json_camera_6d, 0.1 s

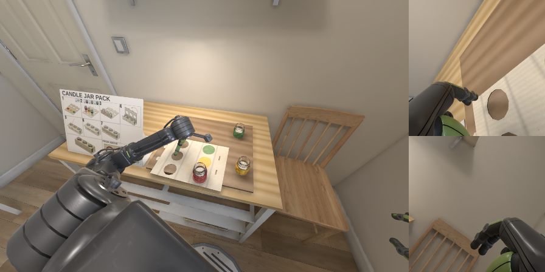R 474 230 328, 18 -4 98, 15 -99 -7, 47, tips 15 16 124, 24 77 125, 6 77 125, -10 41 66, -21 39 59. L -127 36 652, -37 66 65, -2 69 -72, 96, tips 15 12 123, 24 -104 125, 6 -106 126, -10 -40 66, -21 -39 60. Base. Head 34 44. Camera 536, 0 -72 -69
{"right": {"position": [0.474, 0.230, 0.328], "rotation": [-0.972, -0.163, 0.172, 0.154, -0.986, -0.067], "gripper": 0.047, "thumb": [0.015, 0.016, 0.124], "index": [0.024, 0.077, 0.125], "middle": [0.006, 0.077, 0.125], "ring": [-0.010, 0.041, 0.066], "little": [-0.021, 0.039, 0.059]}, "left": {"position": [-0.127, 0.036, 0.652], "rotation": [0.927, 0.281, 0.248, -0.017, 0.693, -0.720], "gripper": 0.096, "thumb": [0.015, 0.012, 0.123], "index": [0.024, -0.104, 0.125], "middle": [0.006, -0.106, 0.126], "ring": [-0.010, -0.040, 0.066], "little": [-0.021, -0.039, 0.060]}, "base": [0.000, 0.000, 0.000], "head": [0.602, 0.760]}

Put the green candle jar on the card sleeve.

{"right": {"position": [0.474, 0.230, 0.328], "rotation": [-0.972, -0.163, 0.171, 0.154, -0.986, -0.068], "gripper": 0.047, "thumb": [0.015, 0.016, 0.125], "index": [0.024, 0.077, 0.125], "middle": [0.006, 0.077, 0.125], "ring": [-0.010, 0.041, 0.066], "little": [-0.021, 0.039, 0.060]}, "left": {"position": [-0.118, 0.033, 0.653], "rotation": [0.940, 0.249, 0.234, -0.008, 0.700, -0.714], "gripper": 0.081, "thumb": [0.015, 0.000, 0.124], "index": [0.024, -0.092, 0.125], "middle": [0.006, -0.094, 0.125], "ring": [-0.010, -0.040, 0.066], "little": [-0.021, -0.039, 0.060]}, "base": [0.000, 0.000, 0.000], "head": [0.601, 0.760]}
